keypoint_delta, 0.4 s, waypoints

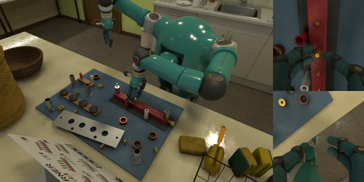R -151 471 941, 0 100 0, -38 0 92, 34, tips 0 -27 146, 12 25 147, -12 25 147. L 11 607 618, -8 100 -1, 62 5 78, 19, tips 0 19 145, 12 -18 146, -12 -18 147. Base. Camera 683, 2 67 74, 100 -2 0

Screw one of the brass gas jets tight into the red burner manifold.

R500500500502500496498500504t500500500i500500500m500500500 L499497499466499513530503488t500500500i500499500m500500500 B500500500
